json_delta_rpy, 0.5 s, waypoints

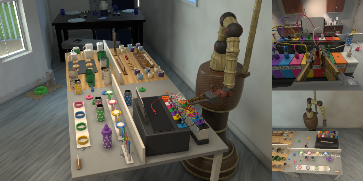R 558 158 165, 89 -41 -17, -42 -91 1, 11. Base. Camera 1840 1162 1102, -55 -69 -47, -78 63 -1

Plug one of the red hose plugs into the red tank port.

{"arm": {"position": {"x": -0.6, "y": -0.4, "z": -10.9}, "rotation": {"roll": 0.6, "pitch": 0.9, "yaw": 0.4}, "grip": 0.00}, "base": {"forward": 0.1, "left": 0.1, "turn_left": 0.0}}
